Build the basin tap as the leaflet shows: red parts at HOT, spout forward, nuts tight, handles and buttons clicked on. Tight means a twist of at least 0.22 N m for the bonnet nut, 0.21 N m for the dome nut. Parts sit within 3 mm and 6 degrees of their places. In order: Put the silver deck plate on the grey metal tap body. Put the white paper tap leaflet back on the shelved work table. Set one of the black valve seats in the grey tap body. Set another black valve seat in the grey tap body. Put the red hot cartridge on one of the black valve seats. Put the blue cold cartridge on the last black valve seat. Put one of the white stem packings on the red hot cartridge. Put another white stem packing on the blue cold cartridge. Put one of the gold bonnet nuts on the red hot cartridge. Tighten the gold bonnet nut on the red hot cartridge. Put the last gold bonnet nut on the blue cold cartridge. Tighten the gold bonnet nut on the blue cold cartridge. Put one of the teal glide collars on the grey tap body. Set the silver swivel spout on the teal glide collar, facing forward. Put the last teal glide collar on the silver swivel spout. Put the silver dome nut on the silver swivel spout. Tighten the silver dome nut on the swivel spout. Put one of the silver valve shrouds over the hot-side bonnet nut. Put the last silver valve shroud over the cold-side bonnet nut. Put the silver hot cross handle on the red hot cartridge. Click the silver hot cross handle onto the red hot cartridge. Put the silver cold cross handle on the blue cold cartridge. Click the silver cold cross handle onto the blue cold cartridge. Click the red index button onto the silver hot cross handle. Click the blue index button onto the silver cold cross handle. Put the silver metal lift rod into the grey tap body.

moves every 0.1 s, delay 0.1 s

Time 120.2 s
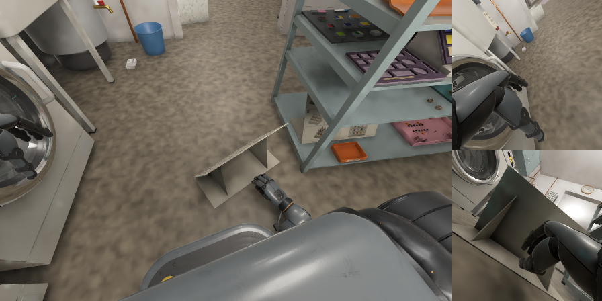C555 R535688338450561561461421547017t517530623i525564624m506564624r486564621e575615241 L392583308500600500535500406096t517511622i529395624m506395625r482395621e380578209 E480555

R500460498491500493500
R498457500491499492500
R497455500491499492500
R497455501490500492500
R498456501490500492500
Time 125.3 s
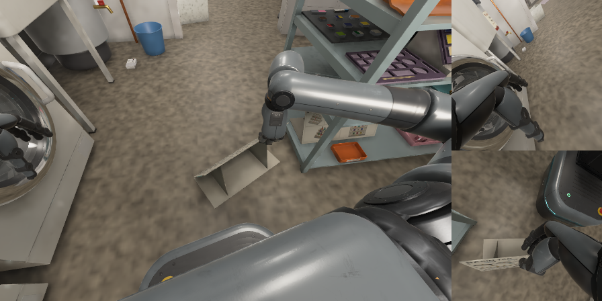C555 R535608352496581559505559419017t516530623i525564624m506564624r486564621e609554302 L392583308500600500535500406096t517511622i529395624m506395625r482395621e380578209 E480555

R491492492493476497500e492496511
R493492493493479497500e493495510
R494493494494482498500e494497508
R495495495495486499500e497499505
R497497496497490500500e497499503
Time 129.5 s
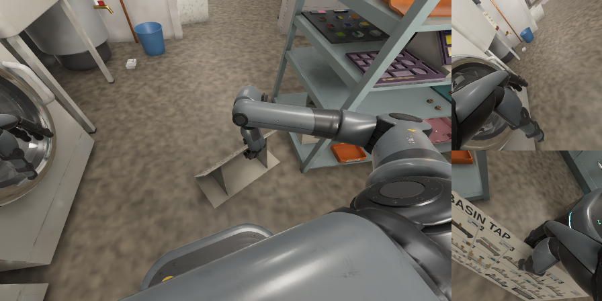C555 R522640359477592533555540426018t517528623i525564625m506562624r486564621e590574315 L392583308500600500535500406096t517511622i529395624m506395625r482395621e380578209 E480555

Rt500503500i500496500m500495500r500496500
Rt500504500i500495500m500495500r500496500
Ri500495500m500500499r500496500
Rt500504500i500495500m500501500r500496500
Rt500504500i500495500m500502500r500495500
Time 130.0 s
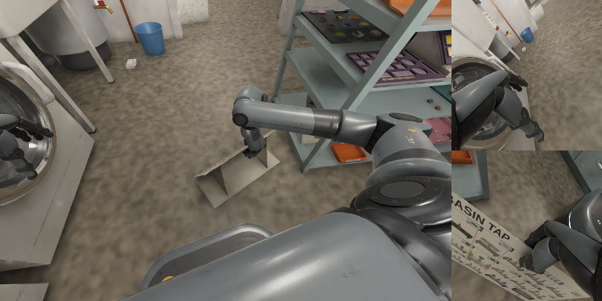C555 R522640359477592533555540426008t517533623i524558625m506558625r486558621e590574315 L392583308500600500535500406096t517511622i529395624m506395625r482395621e380578209 E480555

Rt500504500i500499500r500495500
Rt500504500i500501500r500495500
Rt499504500r500500499
Rt500501500i500499500r500499500
Rt501513495i499491497m500495498r500497499
Rt503525488i499483493m500492496r500496498
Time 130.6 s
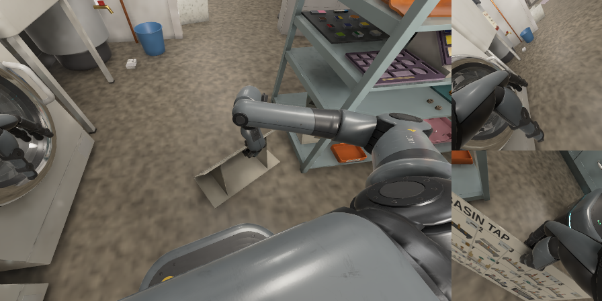C555 R522640359477592533555540427003t517538624i524557625m506559625r487556621e590574315 L392583308500600500535500406096t517511622i529395624m506395625r482395621e380578209 E480555

Rt505533482i498480490m500489495r501493497
Rt505531483m500492496
Ri498480490r500494497
hold
hold
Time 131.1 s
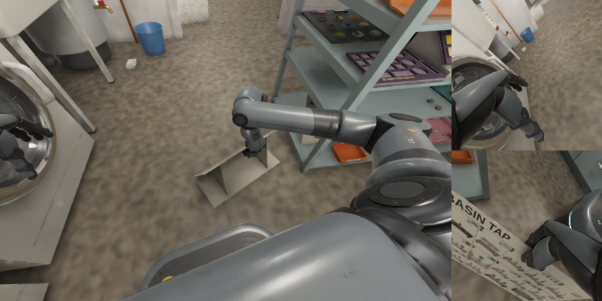C555 R522641359477592533555540427000t517541622i524554624m506555623r487555621e590574315 L392583308500600500535500406096t517511622i529395624m506395625r482395621e380578209 E480555

hold
hold
R500498500
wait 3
R500495500
R500491500499500500500
R500489500
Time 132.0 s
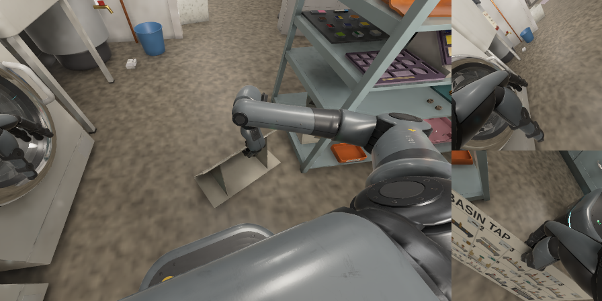C555 R521640359477592533555540426000t517541622i524554624m506555623r487555621e590573315 L392583308500600500535500406096t517511622i529395624m506395625r482395621e380578209 E480555

R500487500498500499500
R499482500497500498500
R499478501497500498500
R500476501497500498500e498485508
R500476501497500498500e498479510
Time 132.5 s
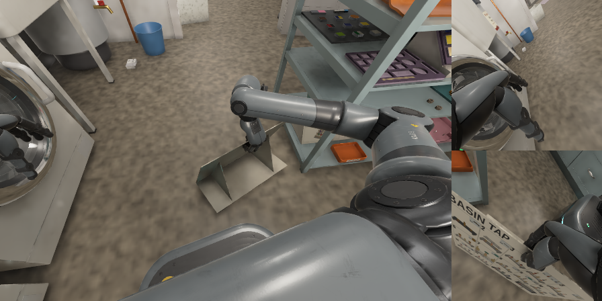C555 R521632359479593529556536425000t517541622i524554624m506555623r487554620e589571317 L392583308500600500535500406096t517511622i529395624m506395625r482395621e380578209 E480555

R500479501497500498500e498481508
R500484500t505530484i498479490r500496499e497486506
R500492500499500499500e499492503
hold
R500499500
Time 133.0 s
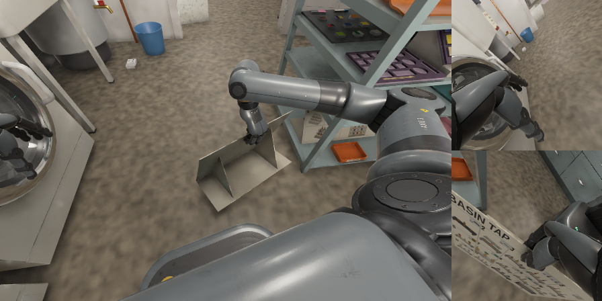C555 R521622359482595525557531424000t517541622i524554624m506555623r487554621e589562320 L392583308500600500535500406096t517511622i529395624m506395625r482395621e380578209 E480555

hold
hold
R500498500 L500498500
R500495500e501495500 L500495500e500495499
R500491500e501491500 L500492500e500491498
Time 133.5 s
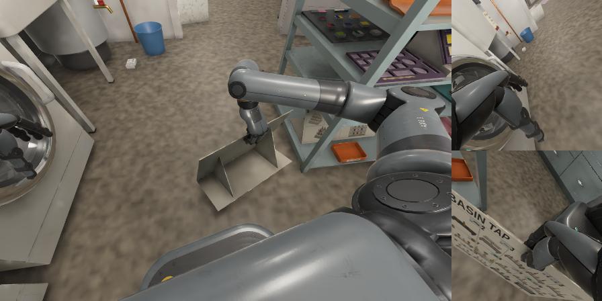C555 R521622359482595525557531424000t517541622i524554625m506555623r487554621e588562320 L392582308500600500535500406096t517511622i529395624m506395625r482395621e380578209 E480555

R500487500e501488500 L500489499e501488498
R500485499e501485500 L500486500e501486499
R500482499e501482500 L500482500e500483500
R500479500e501480500 L500479500e500481500
R500476500r500495498e501478500 L500477500e500478500
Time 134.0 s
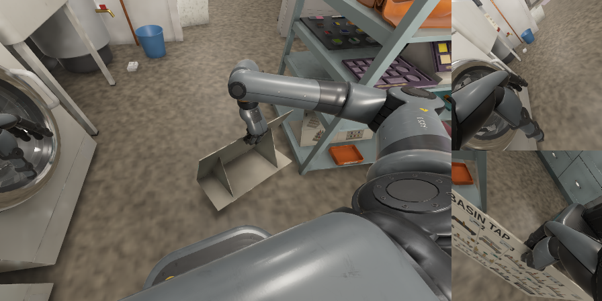C555 R521622358482595525557531424000t517541622i524554625m506555623r487554621e588562320 L392582308500600500535500406096t517511622i529395624m506395625r482395621e380578209 E480555

R500473500e501476500 L500474500e499476501
R500473500e501477500 L500474500e499477501
R500475500e501478500 L500477499e500478500
R500477500e501478500 L500478500e500479500
R500478500e501478500 L500479500e500479500
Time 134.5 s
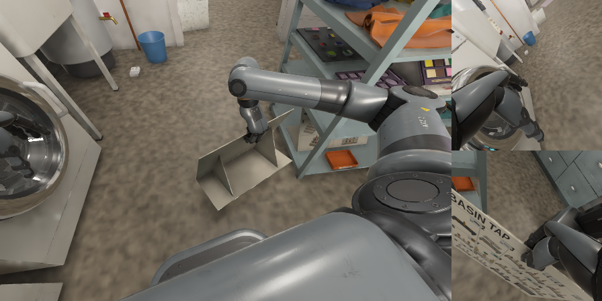C555 R521621359482595525557531424000t517541622i524554625m506555623r487554621e588562320 L392581308500600500535500406096t517511622i529395624m506395625r482395621e380577209 E480555

R500478500e500478500 L500479500e500479499
R500478499e500478500 L500479499e500479499
R500479500e500479500 L500480500e500480499
R500479500e500480500 L500480500e500480500
R500479500e500480500 L500480500e500480500
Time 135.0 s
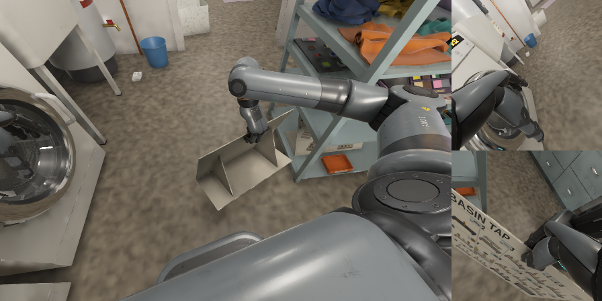C555 R521620359482595525557531424000t517541622i524554625m506555623r487554621e589561320 L392581308500600500535500406096t517511622i529395624m506395625r482395621e380577210 E480555

R500479499e501480500 L501479500e500480499
R500478500e501479500 L501479500e500479500
R500478500e500478500 L500479500e500479499
R500477500e500478500 L500478499e500479500
R500478500e501479500 L500478499e500480500
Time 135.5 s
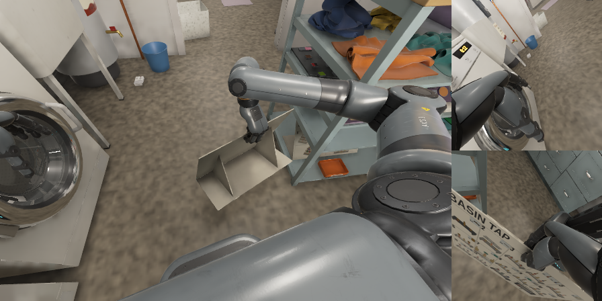C555 R521621359482595525557531424000t517541622i524554625m506555623r487554621e589561320 L392581308500600500535500406096t517511622i529395624m506395625r482395621e380577210 E480555

R500479500e501480500 L500479500e500480500
R500479499t506530484i498478489m500493497e501479500 L500480500e500480499
R500479499e500479500 L500480500e500480499
R500479500e500480500 L500480500e501480499
R500478500e500479500 L500479500e500479499
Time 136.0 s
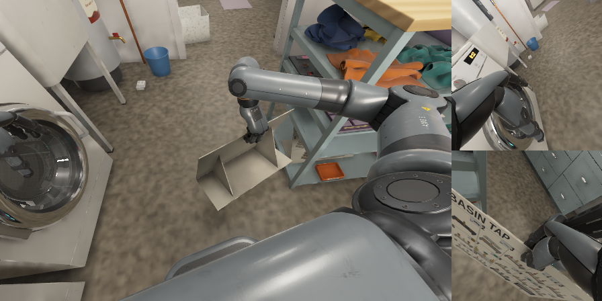C555 R521620358482595525557531424000t517541622i524554625m506554623r487554621e589561320 L392581308500600500535500406096t517511622i529395624m506395625r482395621e380577210 E480555

R500478500e501478500 L500479500e500479499
R500477500e501478500 L500478499e500479500
R500478500e501479500 L500479500e500480500
R500478500e501479500 L500479500e500480500
R500479500e501480500 L500480500e500480499
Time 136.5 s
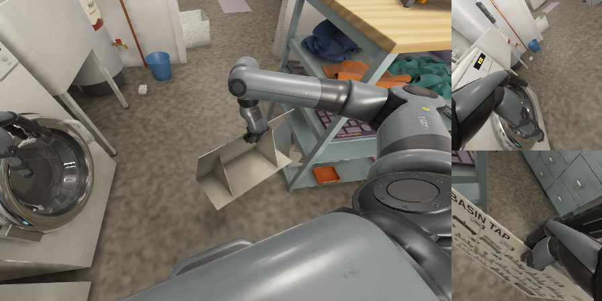C555 R521620359482595525557531424000t517541622i524554625m506554623r487553621e588561320 L392581308500600500535500406096t517511622i529395624m506395625r482395621e380577210 E480555

R500479499e501480500 L500480500e500480499
R500479499e501479500 L500479499e500480500
R500480500e501480500 L500480499e501481499
R500479500e500479500 L500480500e501480499
R500477500e501478500 L500479500e500478499
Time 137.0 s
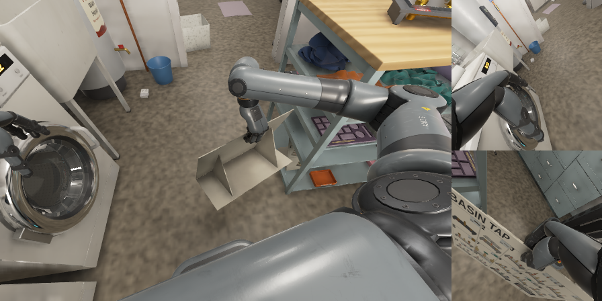C555 R521621359482595525557531424000t517541622i524554625m506554623r487553621e588561320 L392581308500600500535500406096t517511622i529395624m506395625r482395621e380577210 E480555

R500477500e501478500 L500478500e500479500
R500477499e501478500 L500478500e500479500
R500478500e501478500 L500478500e500478499
R500478500e501478500 L500479499e500478499
R500478499e501479500 L500479499e500480499
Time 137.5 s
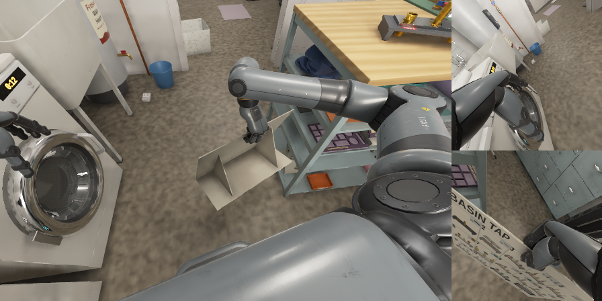C555 R521621359482595525557531424000t517541622i524554625m506554623r487553621e588561320 L392581308500600500535500406096t517511622i529395624m506395625r482395621e380577209 E480555

R500479499e501480500 L500480500e500481500
R501482500t505529485e500481499 L500482500e501482499
R501486500e500482499 L500486500e502483497
R500489500e500487500 L500490500e501487497
R500492500e500493500 L500493500e500492499
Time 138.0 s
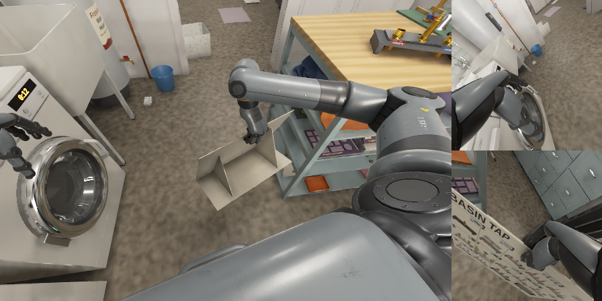C555 R521622359482595525557531424000t517541622i524554624m506554623r487553621e588562320 L392582308500600500535500406096t517511622i529395624m506395625r482395621e380578209 E480555

R500495500e500497500 L500496500
hold
hold
R500498499
R500495499 L500496499
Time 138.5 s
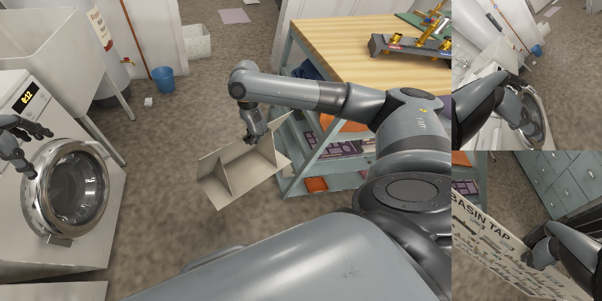C555 R521623359482595525557531424000t517541622i524554624m506554623r487553621e588562320 L392583308500600500535500406096t517511622i529395624m506395625r482395621e380578209 E480555

R500491500e501492500 L500492499e500493499
R500487500e500486500 L500487500e500487499
R500483500e500482500 L500483500e500483499
R500479499e501480500 L500480499e500480500
R500474499e501478500 L500476499e499478501
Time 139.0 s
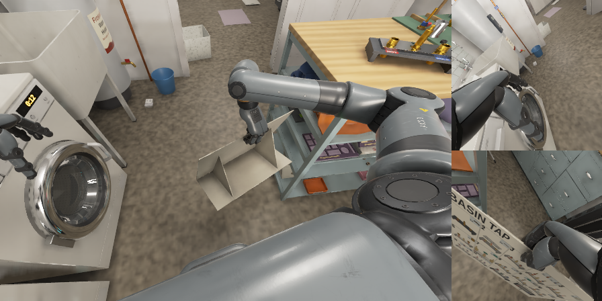C555 R521622359482595525557531424000t517541622i524554624m506554623r487553621e588562320 L392583308500600500535500406096t517511622i529395624m506395625r482395621e380578209 E480555

R500474500e501478500 L500475500e499478502
R500475500e500477500 L500476500e500479501
R500476500e500477500 L500477500e500478500
R500475500e501477500 L500476499e500477500
R500476499e501477500 L500477499e500478500
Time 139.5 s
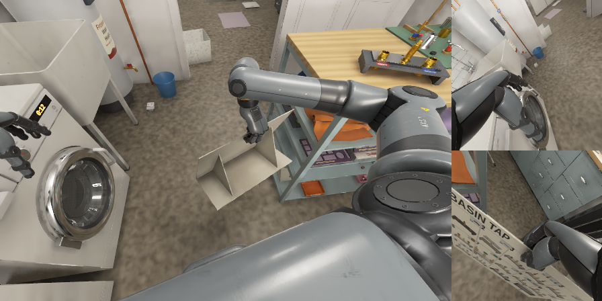C555 R521621359482595525557531424000t517541622i524554624m506554623r487553621e589562320 L392581308500600500535500406096t517511622i529395624m506395625r482395621e380577209 E480555

R500479499e500478500 L501480500e500479499
R500479500e500479500 L500480500e500479499
R500477500e500479500 L500478500e500479500
R500476500e501478500 L500477500e500478500
R500476499e501477500 L500477499e500478500
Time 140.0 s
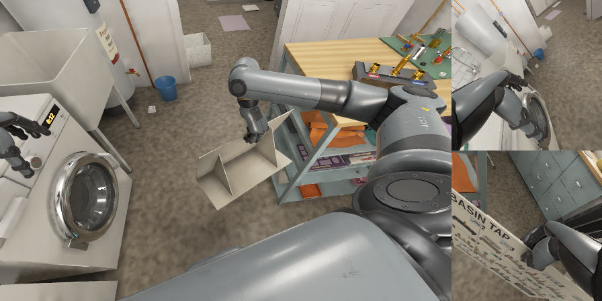C555 R521621359482595525557531424000t517541622i524554624m506554623r487553621e589562320 L392581308500600500535500406096t517511622i529395624m506395625r482395621e380577209 E480555

R500478499e500478500 L500479499e500479499
R500478500e500479500 L500479500e500479499
R500478500e500478500 L500479500e500479500
R500478500e501478500 L500478500e500479500
R500478499e501478500 L500479499e500479499
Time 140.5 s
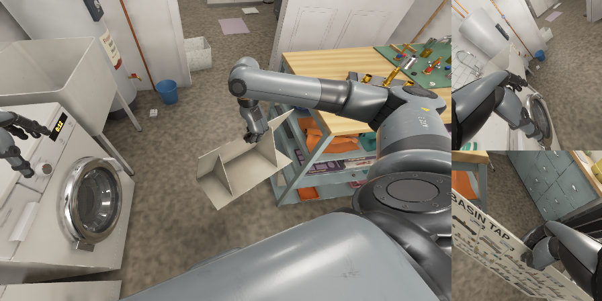C555 R521621359482595525557531424000t517541622i524554624m506554623r487553621e589561320 L392581308500600500535500406096t517511622i529395624m506395625r482395621e380577209 E480555

R500479499e500479500 L500479499e500480499
R500478500t504529485i498477488e500479500 L500479499e500480500
R500478500e500479500 L500479500e500480500
R500478500e501479500 L500479500e500479500
R500479499e501480500 L500480500e500480499
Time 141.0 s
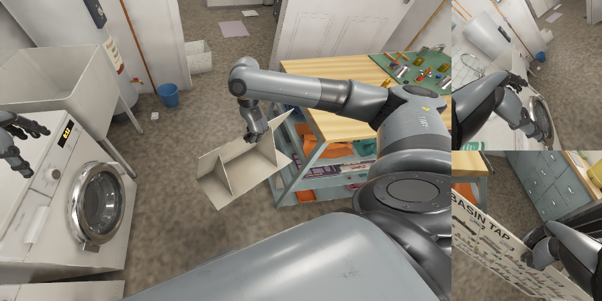C555 R521620359482595525557531424000t517541622i524554624m506554623r487553621e589561320 L392581308500600500535500406096t517511622i529395624m506395625r482395621e380577209 E480555

R500480499e500480500 L500480500e500480499
R500482500e500480500 L500482499e501481498
R500485500e500482499 L500486499e502483497
R500490499e500489499 L500491500e501489498
R501495499e501495500 Le500495499
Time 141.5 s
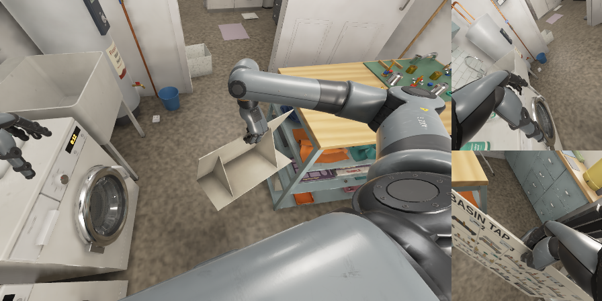C555 R521622359482595525557531424000t517541622i524554624m506554623r487553621e588562320 L392582308500600500535500406096t517511622i529395624m506395625r482395621e380578209 E480555

R501498500
hold
hold
hold
R499496499500503500500
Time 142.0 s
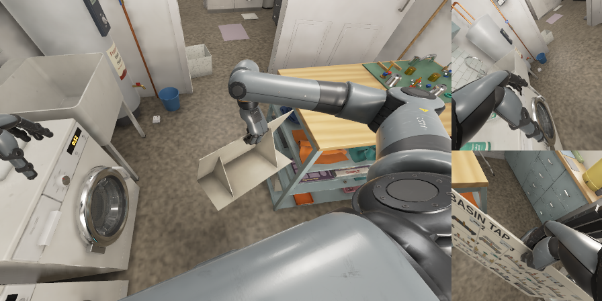C555 R521622359482595525557531424000t517541622i524554624m506554623r487553621e588562320 L392583308500600500535500406096t517511622i529395624m506395625r482395621e380578209 E480555

R497494500500506500500e498493503
R495491501500511500500e498489504
R494488501500515501500e499490503
R493487501500517501500e498493503
R493486501500518500500
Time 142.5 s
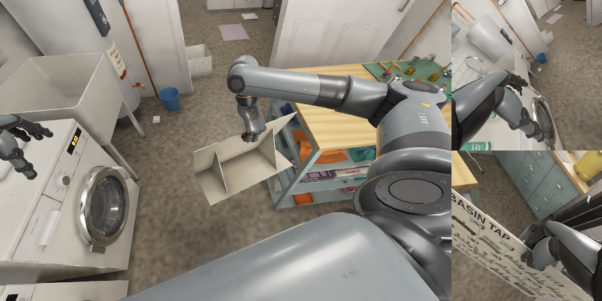C555 R520619359486595527544531416000t517541622i524554624m506554623r487553621e588559321 L392583308500600500535500406096t517511622i529395624m506395625r482395621e380578209 E480555

R493485502500519500500
R493485502500519500500
R492486502500519500500
R492486502500518500500
R492485502501518501500
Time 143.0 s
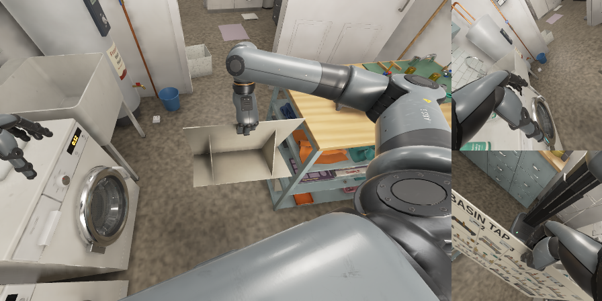C555 R516612360496595530512530406000t517541622i524554624m506554623r487553621e586557323 L392583308500600500535500406096t517511622i529395624m506395625r482395621e380578209 E480555

R492485501501519501500
R493486502500519500500
R493486502500518500500
R492486502500518500500
R492485502500519500500
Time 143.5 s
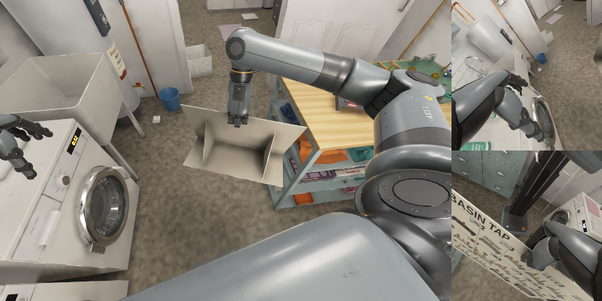C555 R512605361507595530479531407000t517541622i524554624m506554623r487553621e585556324 L392583308500600500535500406096t517511622i529395624m506395625r482395621e380578209 E480555

R492485502500519500500
R493486502500518500500
R493486502500518500500
R493486503501519500500
R492485503501519500500
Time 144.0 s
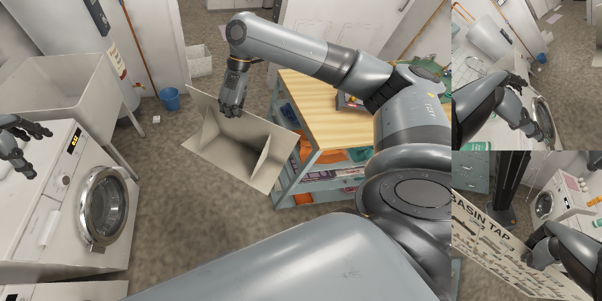C555 R508598362517595526449531420000t517541622i524554624m506554623r487553621e584554325 L392583308500600500535500406096t517511622i529395624m506395625r482395621e380578209 E480555

R493486502500518500500e500491501
R493486502500518501500
R493486502500519500500
R492485502500519500500
R492485503501518500500
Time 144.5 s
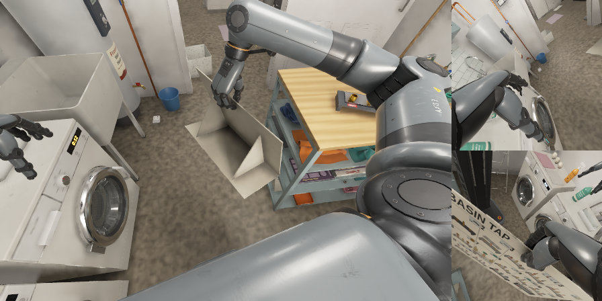C555 R505591364525595518424531443000t517541622i524554624m506554623r487553621e583550325 L392583308500600500535500406096t517511622i529395624m506395625r482395621e380578209 E480555

R493486503501518500500
R493486503500519500500
R493486503500519500500
R493486502500518500500
R493486502501518500500
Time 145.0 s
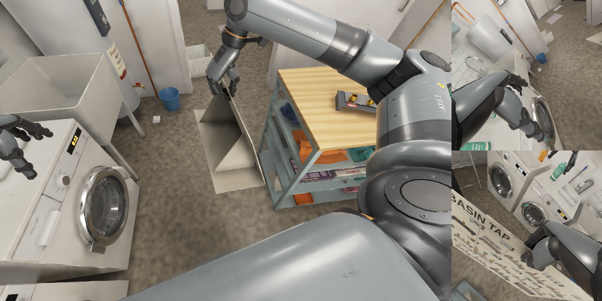C555 R501583365529595508409531473000t517541622i524554624m506554623r487553621e582548326 L392583308500600500535500406096t517511622i529395624m506395625r482395621e380578209 E480555

R493485503501519500500
R493485503500519500500
R493486503500518500500
R493486503500518500500
R493486503500519500500
